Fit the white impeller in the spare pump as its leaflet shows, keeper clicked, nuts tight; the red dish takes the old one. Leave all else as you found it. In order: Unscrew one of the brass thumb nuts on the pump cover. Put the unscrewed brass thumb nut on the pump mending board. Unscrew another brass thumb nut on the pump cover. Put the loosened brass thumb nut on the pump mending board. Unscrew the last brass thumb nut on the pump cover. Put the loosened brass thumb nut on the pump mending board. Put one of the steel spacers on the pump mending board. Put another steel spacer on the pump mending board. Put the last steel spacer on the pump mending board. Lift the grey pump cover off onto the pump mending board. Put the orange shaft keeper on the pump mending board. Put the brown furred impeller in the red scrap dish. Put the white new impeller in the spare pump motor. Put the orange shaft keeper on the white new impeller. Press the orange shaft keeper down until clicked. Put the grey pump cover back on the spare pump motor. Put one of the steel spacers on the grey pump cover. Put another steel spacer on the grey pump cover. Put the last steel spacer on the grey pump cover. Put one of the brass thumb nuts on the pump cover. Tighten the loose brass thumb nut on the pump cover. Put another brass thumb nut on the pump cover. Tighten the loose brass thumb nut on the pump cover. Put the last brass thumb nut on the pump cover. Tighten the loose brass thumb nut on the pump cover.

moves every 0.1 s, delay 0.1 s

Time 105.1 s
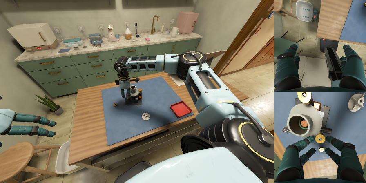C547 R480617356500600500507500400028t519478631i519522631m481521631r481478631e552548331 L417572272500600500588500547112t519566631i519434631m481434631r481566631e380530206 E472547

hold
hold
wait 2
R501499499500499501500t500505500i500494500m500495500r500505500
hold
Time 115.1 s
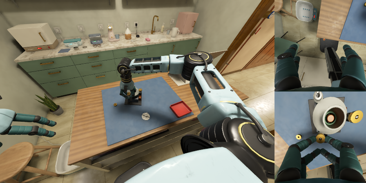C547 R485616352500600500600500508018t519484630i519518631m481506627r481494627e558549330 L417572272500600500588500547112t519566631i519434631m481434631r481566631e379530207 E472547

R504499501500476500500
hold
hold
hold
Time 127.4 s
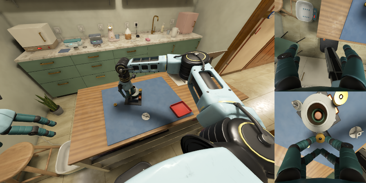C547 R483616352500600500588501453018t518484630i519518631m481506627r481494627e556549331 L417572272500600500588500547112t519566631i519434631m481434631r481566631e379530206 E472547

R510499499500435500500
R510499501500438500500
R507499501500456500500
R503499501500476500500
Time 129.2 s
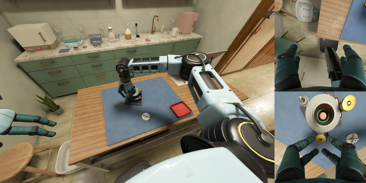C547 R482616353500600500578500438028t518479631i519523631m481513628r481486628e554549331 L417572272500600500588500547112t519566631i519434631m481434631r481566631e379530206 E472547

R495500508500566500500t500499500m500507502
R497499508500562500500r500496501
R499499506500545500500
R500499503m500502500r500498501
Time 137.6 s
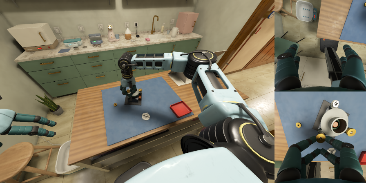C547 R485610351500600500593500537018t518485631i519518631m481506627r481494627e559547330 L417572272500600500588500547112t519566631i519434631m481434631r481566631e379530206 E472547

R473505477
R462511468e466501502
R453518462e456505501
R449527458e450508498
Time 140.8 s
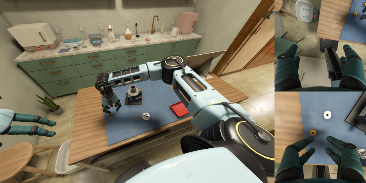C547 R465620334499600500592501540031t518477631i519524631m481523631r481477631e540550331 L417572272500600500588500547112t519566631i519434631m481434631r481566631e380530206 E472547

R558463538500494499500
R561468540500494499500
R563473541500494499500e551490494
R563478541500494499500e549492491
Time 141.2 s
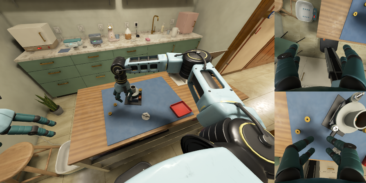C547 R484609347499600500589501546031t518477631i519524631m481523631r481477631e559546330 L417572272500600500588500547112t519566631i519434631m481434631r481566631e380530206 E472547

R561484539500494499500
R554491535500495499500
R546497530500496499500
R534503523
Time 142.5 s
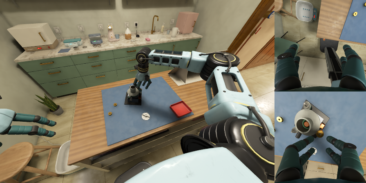C547 R508608363500600500585500552031t518477631i519524631m481523631r481477631e575547326 L417572272500600500588500547112t519566631i519434631m481434631r481566631e380530206 E472547

R500521499
R500524499500500499500
R500521499
R500515498
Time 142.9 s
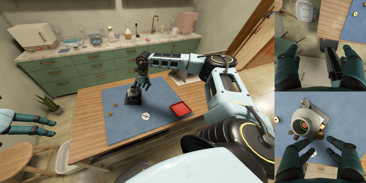C547 R507615363500600500585500552031t518477631i519524631m481523631r481477631e574549326 L417572272500600500588500547112t519566631i519434631m481434631r481566631e380530206 E472547

hold
hold
R501500499
hold
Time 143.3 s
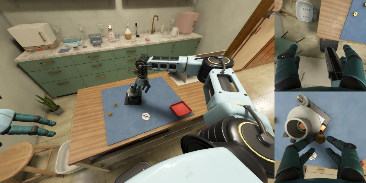C547 R507617362501600500585500552031t518477631i519524631m481523631r481477631e574550326 L417572272500600500588500547112t519566631i519434631m481434631r481566631e380530206 E472547

hold
R501499499500499500500t500504500i500496500m500495500r500505500
R501499499500498500500
Rt500504500i500496500r500505500
R501499499500498500500t500504500i500496500m500495500r500505500
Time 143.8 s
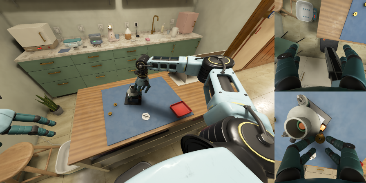C547 R508617362501600500585500553024t518480631i519520631m481519631r481481631e574550326 L417572272500600500588500547112t519566631i519434631m481434631r481566631e380530206 E472547

R501499499500498500500t500505500i500496500m500495500r500505500
R501500500500498500500t500499500i500496500
R501500500500498500500t500503498i500495498m500496498r500505498
R501500500501495500500t500509496i500486495m500488495r500513494
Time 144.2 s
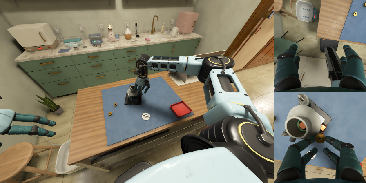C547 R508617363501600500583500555022t518481631i519518631m481515631r481486631e574550326 L417572272500600500588500547112t519566631i519434631m481434631r481566631e380530206 E472547

R503499501501479500500t500516493i500478490m500481490r500520489
R505499504500460500500t500516494i500478490m500482491r500519491e500499500
R506499506500446500500t500516494i500477490r500513494e500498500
R505499508500440500500m500488494e499497500
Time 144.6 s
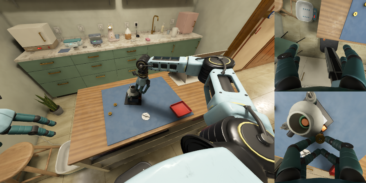C547 R509618364501600500558500581018t518483630i519517630m481506627r481495627e574550326 L417572272500600500588500547112t519566631i519434631m481434631r481566631e380530206 E472547

R504499508500439501500
R502499509500438500500
R500499509500438500500
R498499509501438500500
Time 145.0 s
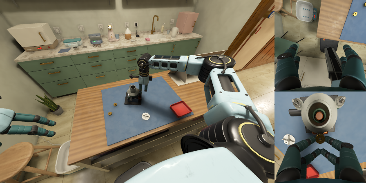C547 R510617367500600500491500600018t518483630i519517630m481507627r481495627e574550326 L417571272500600500588500547112t519566631i519434631m481434631r481566631e380530206 E472547

R497499508500439500500
R496499507500442500500
R496499504500458500500
hold
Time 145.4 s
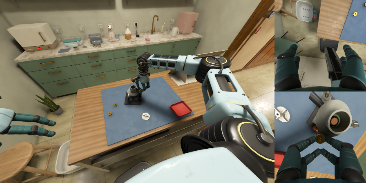C547 R509617370500600500432500574018t518483630i519517630m481507627r481496627e572551327 L417572272500600500588500547112t519566631i519434631m481434631r481566631e380530206 E472547

hold
R500499499
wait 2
Rt500507498i500488496m500494497r500506497
R501499498500504500500t500501500i500501500m500501500r500501500
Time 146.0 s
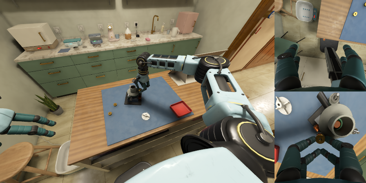C547 R508617370500600500428500569018t518483630i519517631m481507627r481495627e571551327 L417571272500600500588500547112t519566631i519434631m481434631r481566631e380530206 E472547

R503499496500521500500t500498500i500502500m500502500r500498500
R504499493500540500500t500496500i500504500m500504500r500496500e503496499
R505499491500555500500r500496500
R504499490500561500500t500498500
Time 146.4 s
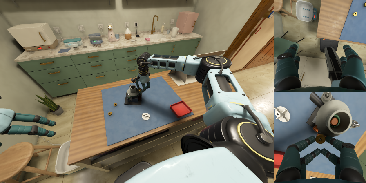C547 R509617369500600500456500590025t518479630i519521631m481510627r481492627e573550327 L417572272500600500588500547112t519566631i519434631m481434631r481566631e380530206 E472547

R503499489500563500500m500507502r500490502
R501499489500563500500m500509503r500489503
R499500489500563500500t500499501i500501500m500509503r500489503
R497500489500563500500m500507502r500492502
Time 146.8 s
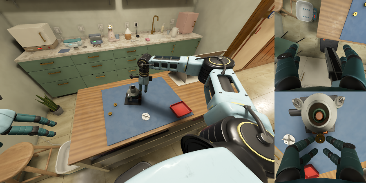C547 R510618365500600500527500596027t518479630i519522631m481518630r481483630e575551326 L417572272500600500588500547112t519566631i519434631m481434631r481566631e380530206 E472547

R495499490500563500500e497498501
R494499492500559500500e496495501
R495499494500542500500e497498501
R497500497500523500500e497499501
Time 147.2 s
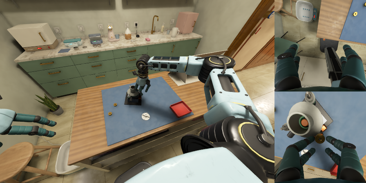C547 R508617363501600500581499559029t518478631i519522631m481521631r481478631e574549326 L417572272500600500588500547112t519566631i519434631m481434631r481566631e380530206 E472547

R499499498
hold
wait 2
Rt500505500i500496500m500496500r500504500
R501500499500499500500
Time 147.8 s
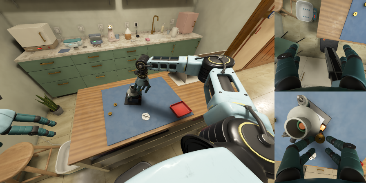C547 R508617362501600500585499553029t518478631i519522631m481522631r481478631e574550326 L417572272500600500588500547112t519566631i519434631m481434631r481566631e380530206 E472547

R501500499500498500500t500505499i500496500
Rt500505499i500496500m500496500r500504500
R501499500500498500500t501500500i500496501m500496501r500504501
R502499500500495500500t500503499i500496499m500497499r500503499
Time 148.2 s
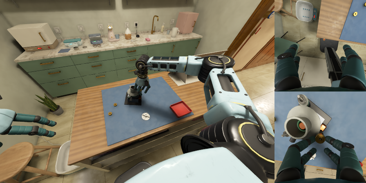C547 R508618362501600500584499554020t518482631i519519631m481517631r481483631e574550326 L417572272500600500588500547112t519566631i519434631m481434631r481566631e380530206 E472547

R504499502500478500500t500509497i500487495m500489496r500511496
R505500504500460500500t500516494i500479490m500481491r500519491
R506499506500446500500t500517493i500477489m500481490r500519490
R505499507500440500500t500518493i500477489m500486493r500514493
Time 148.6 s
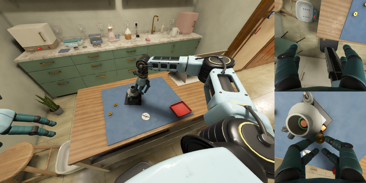C547 R509618364501600500566499575018t518483631i519517631m481506627r481494627e574550326 L417572272500600500588500547112t519566631i519434631m481434631r481566631e380530206 E472547

R504499508500438500500
R502499509500438500500e496498501
R500499509500438501500i500476489
R499499509500438501500
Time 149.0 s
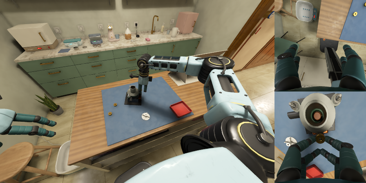C547 R510617366500600500501500600017t518484631i519517631m481505627r481494627e574550326 L417572272500600500588500547112t519566631i519434631m481434631r481566631e380530206 E472547

R497499509501438500500
R496499507501441500500
R496499504501458500500
R498499502500477500500
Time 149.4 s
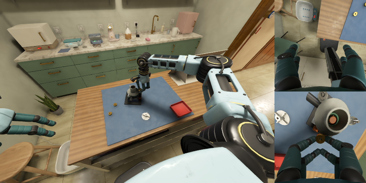C547 R509617370500600500437500577017t518484631i519517631m481505627r481494627e572550327 L417571272500600500588500547112t519566631i519434631m481434631r481566631e380530206 E472547

hold
R500499499
hold
hold
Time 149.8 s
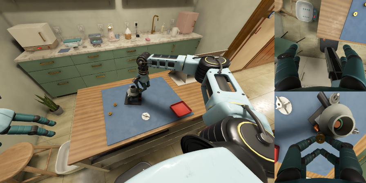C547 R508617370500600500427500569017t518484631i519517631m481505627r481494627e571551327 L417571272500600500588500547112t519566631i519434631m481434631r481566631e380530206 E472547

Rt500508497i500487495m500494497r500506497
R501499498500504500500t500501500i500501500m500499500r500499500
R503499496500521500500t500498500i500502500m500502500r500498500
R504499493500541500500t500496500i500504500m500504500r500496500
R504499491500555500500t500494500i500505500m500509502r500492502e505497498
R504499490500561500500t500494500i500505500m500511503r500489503e505496498
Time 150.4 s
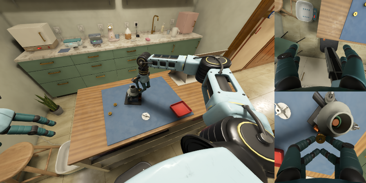C547 R509617369500600500449500586024t518481631i519521631m481508627r481491627e573550327 L417572272500600500588500547112t519566631i519434631m481434631r481566631e380530206 E472547

R503499490500562500500t500497500i500502500m500511503r500489503
R501500489500563500500i500499500m500509502r500492502
R499500489500563500500t500501500r500495501
R497500489500563500500i500499500m500504501r500497501
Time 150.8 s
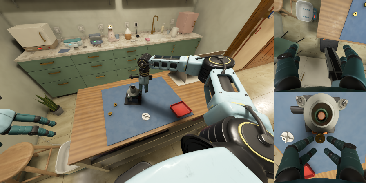C547 R510617366500600501518499598031t518477631i519523631m481520630r481480630e575550326 L417572272500600500588500547112t519566631i519434631m481434631r481566631e380530206 E472547

R495500490500563500500
R494499491500560500500e497499501
R495499494500543500500e497498501
Rr500499500e497498501
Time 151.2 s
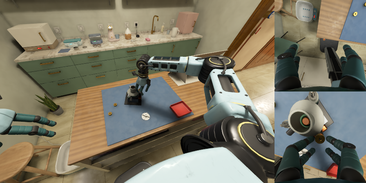C547 R508617363501600501578499563029t518477631i519523631m481522631r481478631e574550326 L417572272500600500588500547112t519566631i519434631m481434631r481566631e380530206 E472547

hold
hold
hold
hold
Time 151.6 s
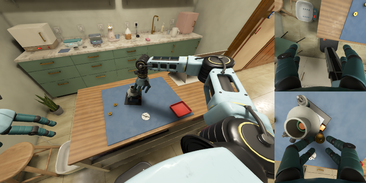C547 R508617363501600500585499553029t518477631i519523631m481522631r481477631e574550326 L417572272500600500588500547112t519566631i519434631m481434631r481566631e380530206 E472547

Rt500504500i500495500m500496500r500505500
R501499499500499501500
R501499499500498501500t500505500i500495500m500496500
R501500499500498500500t500505500i500495500m500496500r500505500
R501500499500498500500t500499500i500499500m500496500r500504500
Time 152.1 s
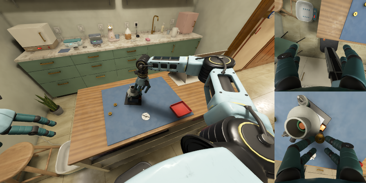C547 R508617363500600500584500554022t518481631i519519631m481518631r481482631e574550326 L417572272500600500588500547112t519566631i519434631m481434631r481566631e380530206 E472547

R501500500500495500500t500503499i500495498m500497499r500504499
R503500502500479500500t500508497i500487495m500490496r500510496
R505499504500460500500t500513495i500481492m500484493r500515493
R506499506500446500500t500513495i500481492m500485493r500515493
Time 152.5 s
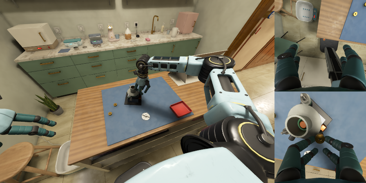C547 R508617363500600500572500570019t518482631i519517631m481509628r481491628e574550326 L417572272500600500588500547112t519566631i519434631m481434631r481566631e380530206 E472547

R506499507500440500500t500513495i500480492m500489495r500511495
R504499508501438500500m500493497r500508497e497498501
R502499509501438500500
R500499509501438500500r500507497
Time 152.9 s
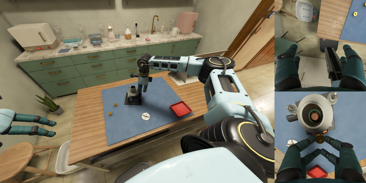C547 R510617366500600500510500600018t519483630i519517631m481506627r481495627e574550326 L417572272500600500588500547112t519566631i519434631m481434631r481566631e380530206 E472547

R499499508500438500500
R497499508500438500500
R496499507500441500500
R497499504501458500500
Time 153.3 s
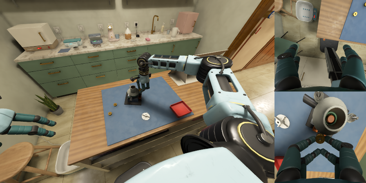C547 R509617369500600500443500582018t519483630i519517631m481507627r481495627e572551327 L417572272500600500588500547112t519566631i519434631m481434631r481566631e380530206 E472547

R498499501501477500500
hold
R501499499
hold
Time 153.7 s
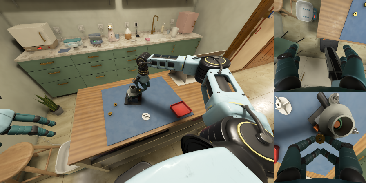C547 R509617370500600500428499569018t519483630i519517631m481507627r481495627e572551327 L417572272500600500588500547112t519566631i519434631m481434631r481566631e380530206 E472547

hold
Rt500506498i500489496m500496498r500504498
R502499498500504500500t500499500i500500499m500499500r500499500
R503499496500521500500t500498500i500502500m500502500r500498500
R505499493500540500500t500496500i500504500m500504500r500496500e503497499
R505499491500555500500t500496500i500503500m500504500e505496498
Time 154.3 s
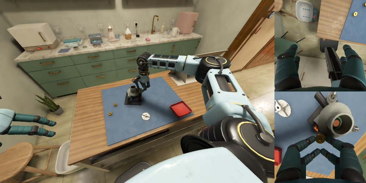C547 R509617369500600501442499582023t519481630i519520631m481508627r481492627e573551327 L417572272500600500588500547112t519566631i519434631m481434631r481566631e380530206 E472547

R504499490500561500500r500497500e505497498
R502499489500563500500t499500500m500505501r500495501e505500498
R500500489499563501500t500500501m500508502r500491502e502498499
R498500489499563501500m500509503r500490503e502498499
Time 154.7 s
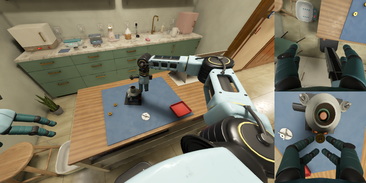C547 R510617366500600501510499600027t518479631i519522631m481513628r481487628e574550326 L417572272500600500588500547112t519566631i519434631m481434631r481566631e380530206 E472547

R497499490500562500500m500508503r500491503
R495499490500563500500t500499500
R494499491500559500500m500504501
R495500494500543500500r500498501
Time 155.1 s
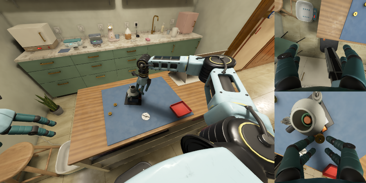C547 R508617363500600500573500569028t519478631i519522631m481521631r481479631e574550326 L417572272500600500588500547112t519566631i519434631m481434631r481566631e380530206 E472547

hold
Rr500499500
R501499499
hold
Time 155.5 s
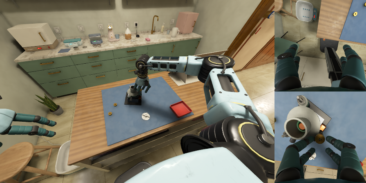C547 R508617363501600500585499553029t518477631i519522631m481522631r481478631e574550326 L417572272500600500588500547112t519566631i519434631m481434631r481566631e380530206 E472547

hold
Rt500505500i500495500m500496500r500505500
R500499499500499500500
R500500499500498500500t500505500m500496500
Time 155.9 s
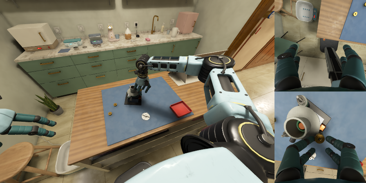C547 R508617363501600500585499553023t518480631i519519631m481520631r481481631e574550326 L417572272500600500588500547112t519566631i519434631m481434631r481566631e380530206 E472547

R501500499t500499500i500495500m500496500r500505500
R501500499500498500500t500499500i500500499m500496500
R502499500500495500500t500502499i500498499m500499500r500501500
R503499501500478500500t500509497i500492497m500493497r500507497
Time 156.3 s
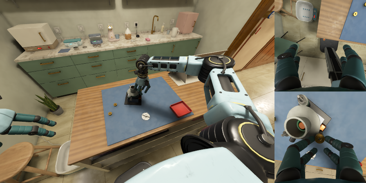C547 R508617363501600500583499555023t518480631i519519631m481516631r481485631e574550326 L417572272500600500588500547112t519566631i519434631m481434631r481566631e380530206 E472547

R505499504500460500500t500513496i500484494m500487495r500514494
R506499506500446500500t500514495i500480492m500483493r500517492
R506499507500440500500i500480492m500488495e500500500
R504499508500438500500t500513496i500480492e497498501
